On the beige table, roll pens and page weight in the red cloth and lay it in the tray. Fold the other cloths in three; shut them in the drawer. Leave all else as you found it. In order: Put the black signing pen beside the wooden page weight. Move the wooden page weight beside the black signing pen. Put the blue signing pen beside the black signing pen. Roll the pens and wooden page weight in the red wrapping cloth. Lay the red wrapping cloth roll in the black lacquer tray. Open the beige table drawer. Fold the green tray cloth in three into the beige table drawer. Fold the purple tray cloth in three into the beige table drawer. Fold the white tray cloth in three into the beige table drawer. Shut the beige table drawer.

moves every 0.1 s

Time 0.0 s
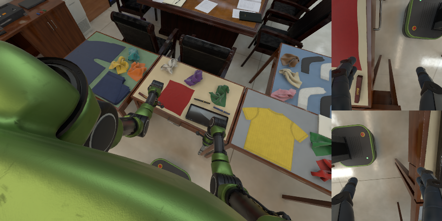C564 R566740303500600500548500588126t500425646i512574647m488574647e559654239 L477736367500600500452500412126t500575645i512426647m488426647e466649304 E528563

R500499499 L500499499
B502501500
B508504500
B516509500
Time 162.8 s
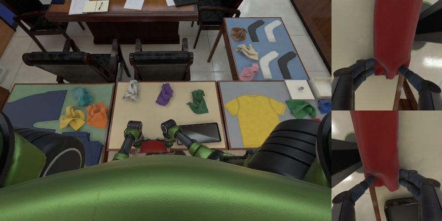C569 R505754283500600500500500600053t500464646i512534646m488534647e556655246 L454754282500600500500500400052t500535646i512466646m488466647e441652228 E500569

Rt500506499i500495499m500495499 Lt500493499i500504500m500505500
Rt500512498i500491499m500490499 Lt500487498i500509499m500509499
Rt500516496i500488498m500488498 Lt500483496i500512498m500512498
Rt500514497i500488498m500488498 Lt500486496i500512497m500512497
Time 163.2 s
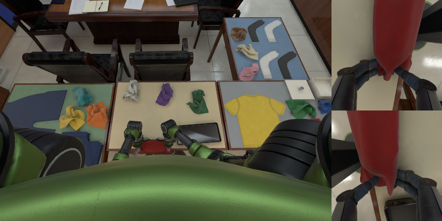C569 R505754283500600500500500600030t500477643i512525645m488524645e556655246 L454754282500600500500500400028t500521643i512476645m488476645e441653227 E500569

Lt500491498i500509498m500509498
Rt500504500i500495500m500495500 Lt500498501i500504500m500504500
R499500499t500500502i500498501m500498501 L501500500t500502502i500501501m500501501
Lt500502502
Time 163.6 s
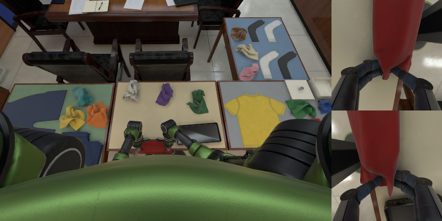C569 R505754282500600500500500600019t500482643i512519645m488518645e556655246 L454754282500600500500500400019t500518643i512481645m488481645e441652227 E500569

Lt500502501i500500501m500500501
L501500499t500502501i500499501m500499501
Rt500503500i500497500m500497500 Lt500497500i500502500m500502500
Rt500504499i500496499 Lt500492498i500507499m500507499
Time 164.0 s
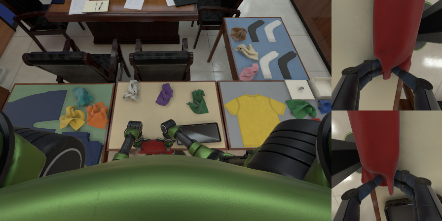C569 R504754282500600500500500600017t500483644i512518645m488516645e556655247 L454754282500600500500500400019t500518644i512482645m488482645e441653228 E500569

Ri500497500m500497500 Lt500489496i500509498m500509498
R500500500t500501500 Lt500493498
Rt500504499i500496499m500496499 Lt500494498i500506498m500506498
Rt500508497i500492498m500493498 Lt500498500i500503500m500503500
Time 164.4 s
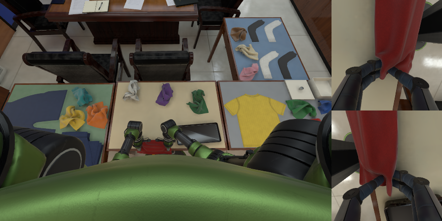C569 R504754283500600500500500600010t500487643i512514645m488513645e556655247 L454754282500600500500500400003t500509641i512489644m488490644e441652228 E500569

Rt500509497i500491498m500492498 Lt500495499i500505499m500505499
Rt500508497i500493498m500493498 Lt500494499i500506499m500505499
R500500499t500506498i500494498m500494498 Lt500494498i500506498m500505498
Lt500493497i500507498m500506498
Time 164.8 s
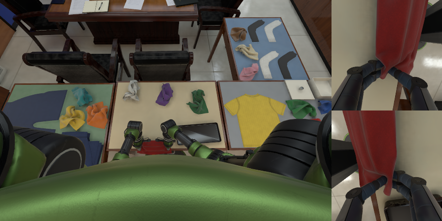C569 R504754283500600500500500600000t500493641i512509644m488508644e556655247 L454754282500600500500500400001t500508642i512490644m488491644e441653228 E500569

Rt500505499i500494499
Rm500495499
Ri500494498 Lm500506498
Rt500506497i500493497m500494498
Rt500507498m500493498
Lt500493497
hold
Rt500508497i500492497
Rm500492497 Li500507497
hold
R500497500 L500497500
R501494501i500491497 L500494501i500507498
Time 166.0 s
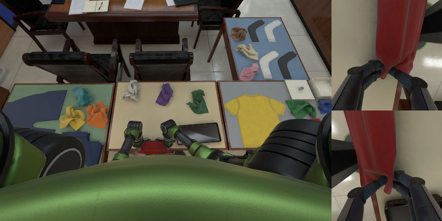C569 R504754283500600500500500600000t500493643i512509645m488507645e556655247 L454754282500600500500500400000t500508642i512490645m488491644e441652227 E500569

R501491502 L500491502
R501489503 L500489503
R501488504t500509496 L500487505m500506498
R501486506502500500500m500492496 L500486506502500500500t500492497i500507497
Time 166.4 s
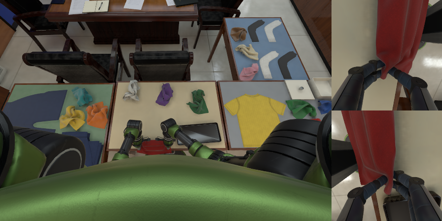C569 R504751284500600500500500600000t500493643i512508645m488507645e557655246 L454751283500600500500500400000t500508642i512491645m488492644e441652227 E500569

R502485507 L501485508
R502485508503500500500 L501485508503500501500
R501485509503500500500 L501484509503500501500m500507498
R501485509503500500500 L501484509503500500500
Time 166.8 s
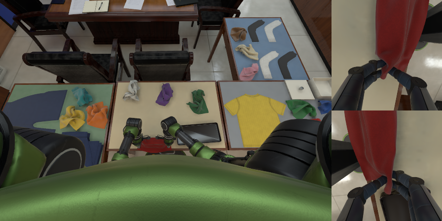C569 R505746286500600503500497600000t500493643i512508645m488507645e558655244 L454746286500600503500503400000t500507642i512491645m488492645e441652225 E500569

R502486513503500500500 L503486512503500500500
R505487517503500500500 L505488517503500500500t500492497i500508497m500507497
R507489521503500500500 L507489521
R507489524503500500500 L507489524503500500500
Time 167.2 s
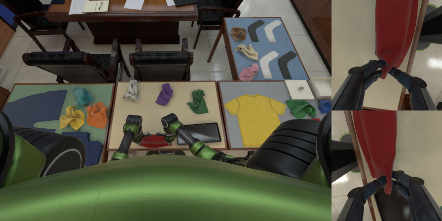C569 R506742292500600506500494600000t500493643i512508645m488507645e558655244 L455742291500600506500506400000t500507643i512491645m488492645e441652227 E500569

R507490524 L507490525t500491496
R507490524503500499500 L507490524503500500500
R507490524 L508490523
R507490523503500499500 L508489523502500500500m500508497
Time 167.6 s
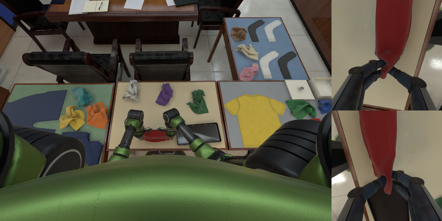C569 R508739300500600509500491600000t500494643i512508645m488507645e556655246 L458739299500600509500509400000t500507643i512491645m488492645e442653232 E500569

R506492517 L506492517
L503495510
R502497503
hold
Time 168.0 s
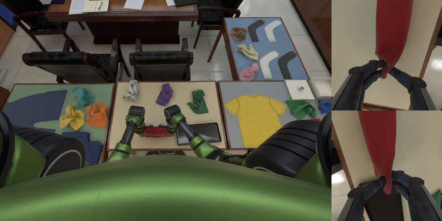C569 R510737304500599510500490599000t500494643i512508645m488507645e555655247 L459737304500600510500510400000t500507643i512491645m488492645e442654235 E500569

L500499499501500500500
hold
hold
hold
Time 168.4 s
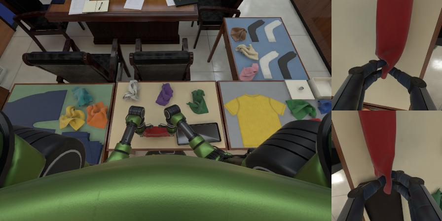C569 R510737304501599511500489599000t500494643i512508645m488507645e555655247 L459737304500599511500511401000t500507643i512491645m488492645e442654235 E500569

hold
R500500499500500501500
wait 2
R500499498
hold
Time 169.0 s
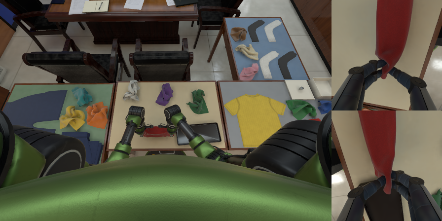C569 R510737304500599510500490599000t500494643i512508645m488507645e555655247 L459737304500599511500511401000t500507643i512491645m488492645e442654235 E500569

hold
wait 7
R501500501 L501499501
R505499512 L505499511
R509499523 L509499522
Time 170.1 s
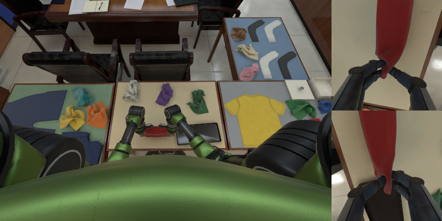C569 R510737305500599511500489599000t500494643i512508645m488507645e555655248 L459737305500599511500511401000t500507643i512491645m488492645e442654236 E500569

R512499533501499500500 L512499532
R513499536 L513499535501499500500
R514499537 L514498537
R514498537501500499500 L514498536
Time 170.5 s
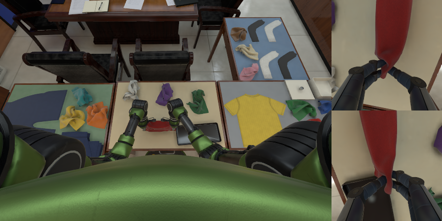C569 R514737316499599511499489599000t500494643i512508645m488507645e552654254 L464737316500599511501511401000t500507643i512491645m488492645e445655246 E500569

R517498534 L517498533
R521498530501499499500 L520498529501499499500
R527499524 L527498522
R534499518501498500500 L534499516
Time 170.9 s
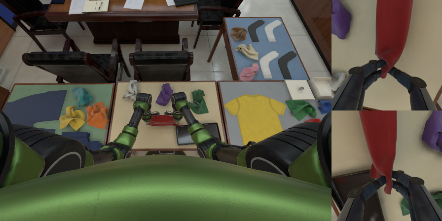C569 R520736327500599512498488599000t500494643i512508645m488507645e550654261 L470736326500599512502512401000t500507643i512491645m488492645e448654257 E500569

R541499511 L541499509501499500500
R545499506 L545499505
R548499503501499499500 L548499501500499500500
R548499503 L549499501500498499500
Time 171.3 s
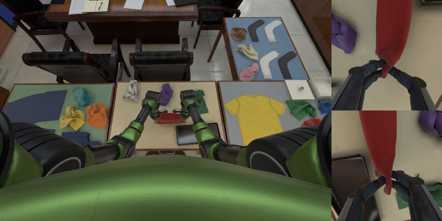C569 R534736330499599512497488599000t500494643i512508645m488507645e552654260 L484736328499599513503513401000t500507643i512491645m488492645e451653263 E500569

R548499503500499499500 L549499500
R548499503500499499500 L548499500
R549499502500498499500 L548499501500499499500
R549499502 L548499501
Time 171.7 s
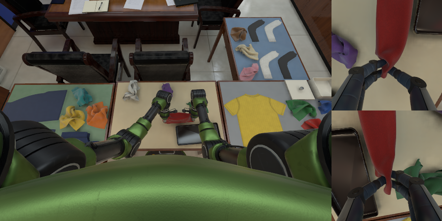C569 R550736332499599512495488599000t500494643i512508645m488507645e554654259 L500736329499599512505512401000t500507643i512491645m488492645e458651269 E500569

R549499502 L549499500500499499500
R548500503500499499500 L549499500500498499500
R547500502500499499500 L547499499
R544500501 L545499499
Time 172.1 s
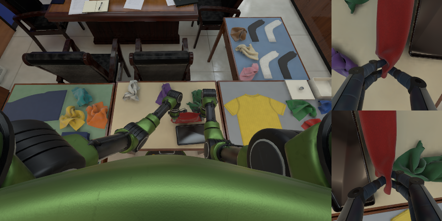C569 R566736333499599512494488599000t500494643i512508645m488507645e556654261 L516736329499599512506512401000t500507643i512491645m488492645e466648276 E500569

R540500499500499499500 L540500497
R536501496499499499500 L536501495499499499500i500509497
R533502494 L532502493
R529503492498500499500 L528503492498500500500
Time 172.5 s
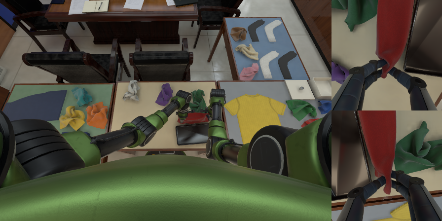C569 R579737332499599512493488599000t500494643i512508645m488507645e558653263 L528737328500599512507512401000t500507643i512491646m488492645e475643281 E500569

R520504489 L520503490
R510504487498500499500 L511504487498500499500
R504504485 L503504485498500499500
R500503485498500499500 L500504484498500499500
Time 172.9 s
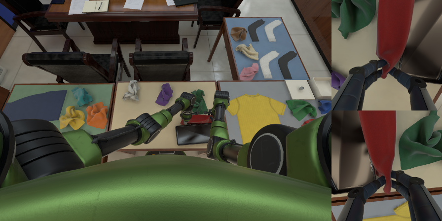C569 R584739328500600509493491599000t500494643i512508645m488507645e559653262 L533739325500600509507509401000t500507643i512491646m488492645e479641282 E500569

R500503484498500500500 L500504484
R500504484498500500500 L500504484498500500500
R501505485498500500500 L500505485498500500500
R501506486498500500500 L500505485498500500500
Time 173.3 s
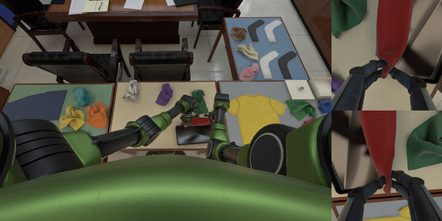C569 R584740324500600507493493599000t500494643i512508645m488507645e559654259 L534740320500600507507507401000t500507643i512491646m488492645e479642280 E500569

R500506485498500500500 L500506485498500500500
R500506485498500500500 L500506485498500500500
R500506485498500500500 L500506486498500500500
R500506486498500500500 L500506486498500500500
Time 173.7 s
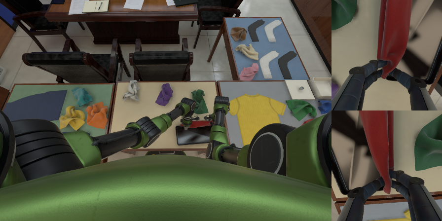C569 R585742319500600505493495600000t500494643i512508645m488507645e558654257 L534742315500600505507505400000t500507643i512492646m488492645e479642279 E500569

R500505486498500500500 L500505486498500499500
R500504486498500500500 L500504486497500499500
R500504485498500499500 L500504485
R499504485498500499500 L499504485498500500500
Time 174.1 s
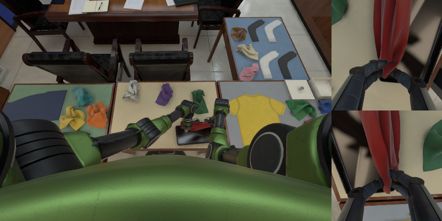C569 R585744315500600503493497600000t500494643i512508645m488507645e558654255 L535744311500600502507502400000t500507643i512492646m488492645e479643278 E500569

R499504485498500499500 L499504485498500500500
R500503487498500500500 L499503486498500500500
R500501490
hold
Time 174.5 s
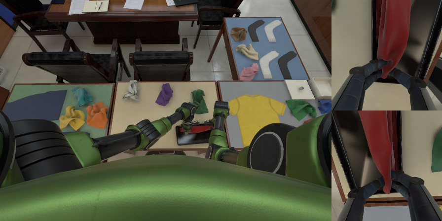C569 R585746311500600500493500600000t500494643i512508645m488507645e557654254 L535746307500600500507500400000t500507643i512492646m488492645e478643276 E500569

hold
hold
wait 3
R498499499
L499499498
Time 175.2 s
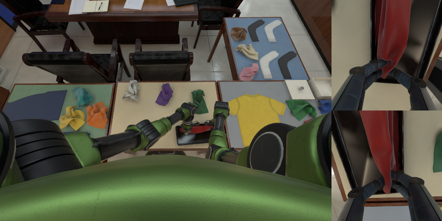C569 R585746310500600500493500600000t500494643i512508645m488507645e557654253 L535746307500600500507500400000t500507643i512492646m488492645e478643276 E500569

hold
hold
L499499499
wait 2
R499502496 L499501497
R499504493 L499504494
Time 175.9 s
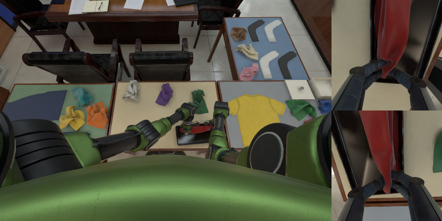C569 R585746310500600500493500600000t500494643i512508645m488507645e557654253 L535746306500600500507500400000t500507643i512492646m488492645e478643276 E500569

R499507491 L498506491
R499507490 L498507490
R500507490 L498508490
R500507490 L499508490
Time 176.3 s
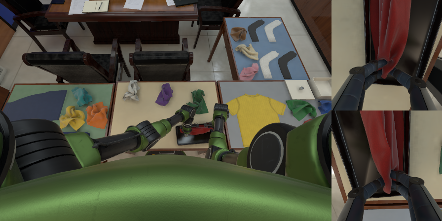C569 R585748307500600500493500600000t500494643i512508645m488507645e556655252 L535748304500600500507500400000t500507643i512492646m488492645e478644275 E500569

R500508490 L499508490
R499508490 L499508489
R499509489m500492497 L498508489
R499508489 L498508489
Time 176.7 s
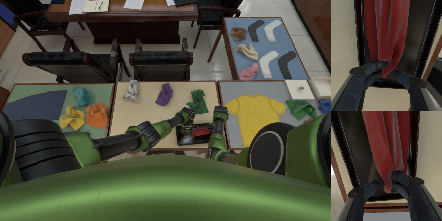C569 R585751304500600500493500600000t500494643i512508645m488507645e556655250 L535751301500600500507500400000t500507643i512492645m488492645e479644275 E500569

R500508490 L498508490t500491496
R500506493 L498507492
hold
R499502498
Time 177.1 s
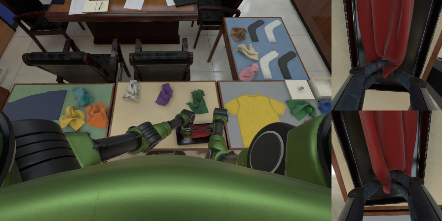C569 R585753302500600500493500600000t500494643i512508645m488507645e556655250 L535753299500600500507500400000t500507643i512492645m488492645e479644274 E500569

hold
hold
hold
hold
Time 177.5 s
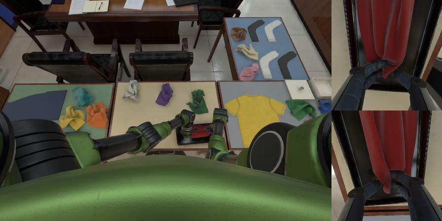C569 R585753302500600500493500600000t500494643i512508645m488507645e556655249 L535753299500600500507500400000t500507643i512492645m488492645e479644274 E500569

Rt500507497i500493497m500493497 Lt500492496i500506497m500506497
Rt500497500i500502499m500502499 Lt500502500i500497500m500498500
Rt500484502i500514501m500515501 Lt500515502i500486501m500486501
Rt500478503i500519502m500521502 L499501498t500521503i500480502m500481502
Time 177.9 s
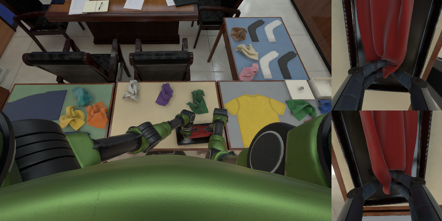C569 R585753302500600500493500600004t500489643i512510644m488509644e556655249 L534753298500600500507500400005t500511643i512489645m488489645e479644274 E500569

Rt500481502i500520502m500522502 Lt500519502i500480502m500480501
Rt500488501i500517502m500519502 Lt500510501i500483501m500483501
Rt500492500i500514501m500514501 Lt500505500i500487501m500487500
Ri500511501m500510501 Li500490501m500494500
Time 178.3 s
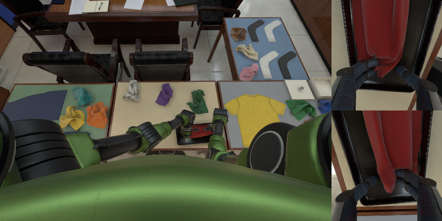C569 R585753302500600500493500600042t500470645i512528646m488530646e556655250 L535753298500600500507500400042t500529645i512471646m488469646e480644275 E500569

Rt500499501m500507501 Lm500502500
Rt500502500 Lm500505500
R500499500t500503500i500504502m500503501 L498499500t500501501i500496502
R500494500t500504500i500502502m500501501 L498493500i500497502
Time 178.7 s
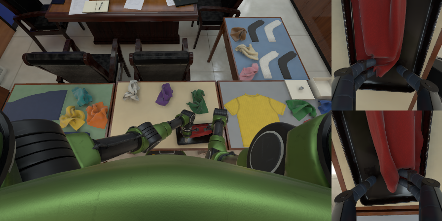C569 R585753302500600500493500600047t500469645i512533646m488534646e556655249 L535753298500600500507500400044t500530645i512468646m488470646e479644274 E500569

R501488500t500502500i500501502m500500501 L497487500t500500501i500498502
R501483500i500499501m500496500 L497482500t500499500i500500501
R501480499i500495500m500494500 L497480499t500498499i500505499
R501480499i500494499 L497480498
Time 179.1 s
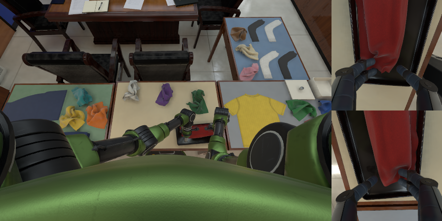C569 R585748301500600500493500600044t500471645i512533648m488531647e554655247 L534748298500600500507500400043t500530646i512467648m488471646e474647270 E500569

R501482499 L497483498i500504499
L498489499
R500494499
L499498500i500501500
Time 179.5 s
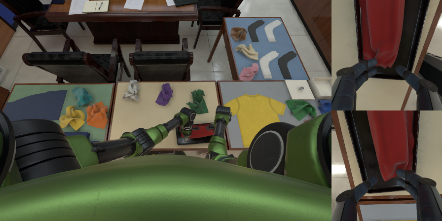C569 R586744302500600500493500600041t500471645i512528647m488529647e554655246 L533744298500600500507500400040t500529645i512471647m488471646e472648269 E500569

hold
hold
R499499499
B495500500
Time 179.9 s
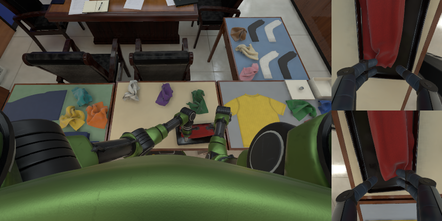C569 R586744301500600500493500600040t500471645i512528647m488529647e554655245 L533744298500600500507500400040t500529645i512472647m488471646e472648268 E500569

B486500500
B474500500
B463500500
B453500500
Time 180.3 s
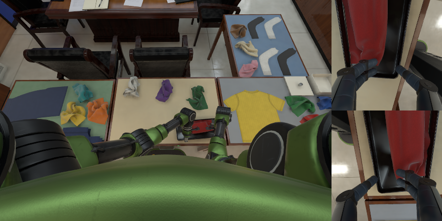C569 R586744300500600500493500600040t500471645i512528647m488529647e554655245 L533744296500600500507500400040t500529645i512472647m488471646e471648268 E500569

B446500500
B440500500
B436500500
B434500500
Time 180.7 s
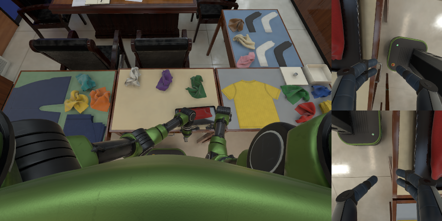C569 R586744301500600500493500600040t500471645i512528647m488529647e554655249 L533744298500600500507500400040t500529645i512472647m488471646e471648272 E500569

B435500499
B438500499
B443500500
B449500500
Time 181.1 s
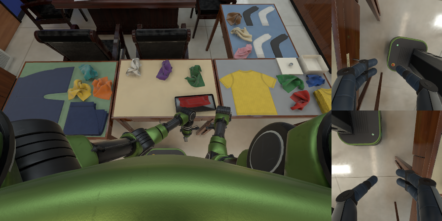C569 R586744302500600500493500600040t500471645i512528647m488529647e554655250 L533744299500600500507500400040t500529645i512472647m488471646e472648273 E500569

B458500500
B468500500
B480500500
B491500500
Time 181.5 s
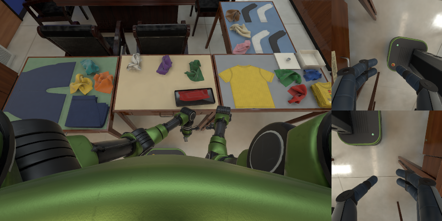C569 R586744303500600501493499600040t500471645i512528647m488529647e554655248 L533744299500600501507501400040t500529645i512472647m488471646e472648271 E500569

hold
hold
hold
hold
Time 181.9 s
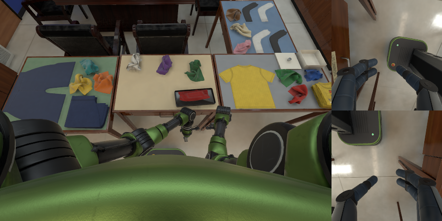C569 R586744301500600500493500600040t500471645i512528647m488529647e554655244 L533744298500600500507500400040t500529645i512472647m488471646e472648267 E500569

hold
R501487500505500500500t500497500i500503500m500503500 L492496503507500500500t500497500i500503500m500502500
R504476505510501500500t500495500i500505500m500504500 L486493511513501500500t500498500i500502500m500501500
R505467509514501500500 L480491516517501501500t500493499i500505499m500505500
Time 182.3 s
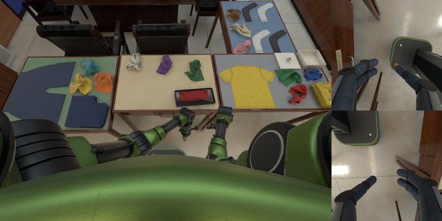C569 R587740303500600506493494600047t500468645i512531647m488531647e553655243 L531743301500600508507508401036t500527645i512474647m488473646e468649266 E500569

R506464509515501500500 L478490517519501501500t500499500i500501500m500501500
R506463509515501500500 L477490517520501501500t500494499i500506499m500505499
R506463508515501501500 L478489517520501501500t500502501i500500501m500500501
R507463509515501501500 L479489517520501501500m500500501
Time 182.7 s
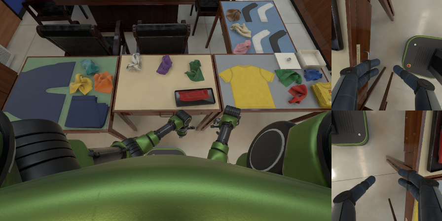C569 R589728306499597523495477597049t500466645i512533647m488532647e549654236 L524739307499596529505529405031t500524645i512477647m488475646e460653259 E500569

R506464509516501501500 L479489518520501501500
R507464509516502500500 L478490518520502501500i500499500
R506464509516502500500 L478490518521502501500
R506463508515501500500 L478490517521501501500
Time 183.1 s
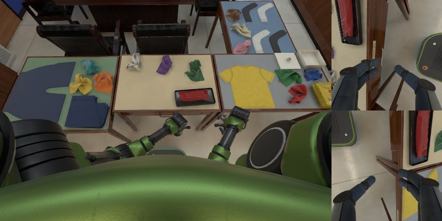C569 R591716310499592540497460592049t500466645i512533647m488532647e545653232 L517736314499586550503550414034t500526646i512475647m488475647e451654253 E500569

R506463509515501500500 L478490517521501500500
R507463509515501500500 L478490517520501500500
R507464509515501500500 L478491517520501501500
R507464509516501501500 L479491517520501501500
